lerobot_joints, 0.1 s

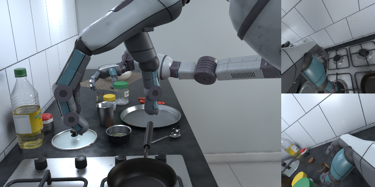R joints 102 40 -28 28 105 -72 -3, 984 -504 978, 8 88 -47, 100 -9 0, 72, tips 21 12 153, 34 104 155, 9 104 155. L joints 129 53 -61 84 61 -99 43, 841 439 1220, 0 0 -100, -92 -38 0, 89, tips 21 -3 153, 30 -113 155, 6 -113 154. Torso joints 347. Camera 811 789 1358, -1 -95 -31, -100 2 -2
{"right_j1.pos": 102.2, "right_j2.pos": 39.7, "right_j3.pos": -28.2, "right_j4.pos": 28.3, "right_j5.pos": 104.7, "right_j6.pos": -71.8, "right_j7.pos": -3.3, "right_grip.pos": 60, "right_thumb_x.pos": 21.4, "right_thumb_y.pos": 12.1, "right_thumb_z.pos": 153.5, "right_index_x.pos": 33.8, "right_index_y.pos": 104.2, "right_index_z.pos": 154.8, "right_middle_x.pos": 8.9, "right_middle_y.pos": 104.2, "right_middle_z.pos": 154.5, "left_j1.pos": 128.6, "left_j2.pos": 53.3, "left_j3.pos": -61.1, "left_j4.pos": 84.2, "left_j5.pos": 60.5, "left_j6.pos": -98.8, "left_j7.pos": 43.0, "left_grip.pos": 75, "left_thumb_x.pos": 21.1, "left_thumb_y.pos": -3.5, "left_thumb_z.pos": 153.5, "left_index_x.pos": 29.7, "left_index_y.pos": -113.1, "left_index_z.pos": 154.5, "left_middle_x.pos": 6.0, "left_middle_y.pos": -113.0, "left_middle_z.pos": 154.4, "t1.pos": 347.0}

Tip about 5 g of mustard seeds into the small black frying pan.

{"right_j1.pos": 102.6, "right_j2.pos": 38.9, "right_j3.pos": -28.2, "right_j4.pos": 26.8, "right_j5.pos": 104.6, "right_j6.pos": -72.1, "right_j7.pos": -4.5, "right_grip.pos": 55, "right_thumb_x.pos": 21.4, "right_thumb_y.pos": 15.6, "right_thumb_z.pos": 153.5, "right_index_x.pos": 33.8, "right_index_y.pos": 100.2, "right_index_z.pos": 154.8, "right_middle_x.pos": 8.9, "right_middle_y.pos": 99.7, "right_middle_z.pos": 154.5, "left_j1.pos": 128.5, "left_j2.pos": 53.3, "left_j3.pos": -61.1, "left_j4.pos": 84.1, "left_j5.pos": 60.5, "left_j6.pos": -98.7, "left_j7.pos": 43.0, "left_grip.pos": 75, "left_thumb_x.pos": 21.3, "left_thumb_y.pos": -3.0, "left_thumb_z.pos": 153.4, "left_index_x.pos": 29.7, "left_index_y.pos": -113.2, "left_index_z.pos": 154.9, "left_middle_x.pos": 6.0, "left_middle_y.pos": -113.3, "left_middle_z.pos": 154.4, "t1.pos": 347.0}
